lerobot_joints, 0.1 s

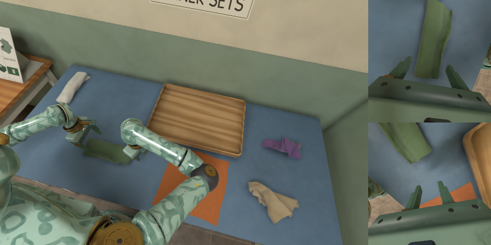R joints 71 35 -73 120 115 -126 54, 403 -124 103, 0 0 -100, 94 -34 0, 41. L joints 50 35 -51 120 105 -121 17, 412 112 86, 1 -26 -96, -100 0 -1, 86. Torso joints 287. Base. Camera 136 -342 874, 53 8 -85, 24 -97 5
{"right_j1.pos": 71.5, "right_j2.pos": 35.2, "right_j3.pos": -73.0, "right_j4.pos": 119.9, "right_j5.pos": 114.6, "right_j6.pos": -126.1, "right_j7.pos": 53.8, "right_grip.pos": 37, "left_j1.pos": 50.0, "left_j2.pos": 34.8, "left_j3.pos": -50.6, "left_j4.pos": 119.6, "left_j5.pos": 104.9, "left_j6.pos": -121.2, "left_j7.pos": 17.2, "left_grip.pos": 79, "t1.pos": 287.0, "forward.pos": 0.0, "left.pos": 0.0, "turn_left.pos": 0.0}

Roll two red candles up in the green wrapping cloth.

{"right_j1.pos": 71.5, "right_j2.pos": 35.2, "right_j3.pos": -73.0, "right_j4.pos": 119.9, "right_j5.pos": 114.6, "right_j6.pos": -126.1, "right_j7.pos": 53.8, "right_grip.pos": 37, "left_j1.pos": 47.7, "left_j2.pos": 33.1, "left_j3.pos": -48.6, "left_j4.pos": 117.9, "left_j5.pos": 102.1, "left_j6.pos": -118.4, "left_j7.pos": 13.5, "left_grip.pos": 71, "t1.pos": 287.0, "forward.pos": 0.0, "left.pos": 0.1, "turn_left.pos": 0.0}
